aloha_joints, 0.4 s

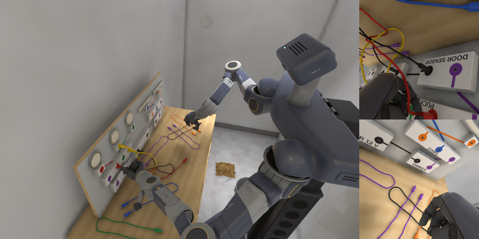R joints 58 95 -110 124 48 -86 103, 406 -281 147, -8 -12 -99, 84 -54 0, 11, tips 17 29 107, 18 66 108, 6 43 75, -10 40 66, -21 39 60. L joints 43 74 -109 79 -15 -1 -39, 668 105 166, 97 -23 9, 10 71 70, 0, tips 17 -35 105, 20 -54 107, 7 -45 63, -10 -42 57, -22 -42 52. Torso joints 635. Base. Camera 302 626 878, 16 -79 -59, -98 -21 2
[0.756, 1.293, -1.897, 1.387, -0.263, -0.011, -0.676, 0.00, 0.017, -0.035, 0.105, 0.020, -0.054, 0.107, 0.007, -0.045, 0.063, -0.010, -0.042, 0.057, -0.022, -0.042, 0.052, 1.020, 1.663, -1.913, 2.157, 0.839, -1.497, 1.797, 0.11, 0.017, 0.029, 0.107, 0.018, 0.066, 0.108, 0.006, 0.043, 0.075, -0.010, 0.040, 0.066, -0.021, 0.039, 0.060, 0.635, 0.000, 0.000, 0.000]

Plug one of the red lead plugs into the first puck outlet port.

[0.725, 1.294, -1.879, 1.329, -0.262, 0.012, -0.675, 0.00, 0.019, -0.046, 0.101, 0.021, -0.042, 0.102, 0.007, -0.045, 0.063, -0.010, -0.042, 0.057, -0.021, -0.042, 0.052, 1.017, 1.661, -1.915, 2.148, 0.840, -1.493, 1.792, 0.11, 0.017, 0.028, 0.107, 0.018, 0.066, 0.108, 0.005, 0.043, 0.074, -0.010, 0.039, 0.066, -0.021, 0.039, 0.060, 0.636, 0.000, 0.000, 0.000]
